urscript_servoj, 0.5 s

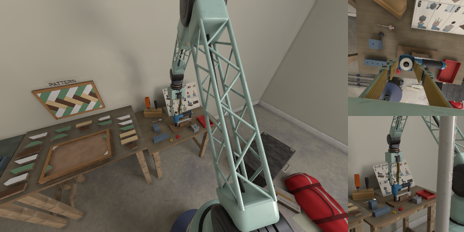R joints 6 44 99 0 37 -14, 831 -81 205, 0 0 -100, 15 -99 0, 59. Torso joints 150. Base. Head -18 41. Camera 60 184 867, 72 -23 -66, -30 -95 0
servoj([0.1011, 0.7733, 1.7212, -0.0010, 0.6483, -0.2478])
rq_move(169)
set_torso([0.150])
set_base([0.000, 0.000, 0.0000])
set_head([-0.3097, 0.7189])

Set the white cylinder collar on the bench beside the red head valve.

rq_move(203)
set_head([-0.3110, 0.7186])
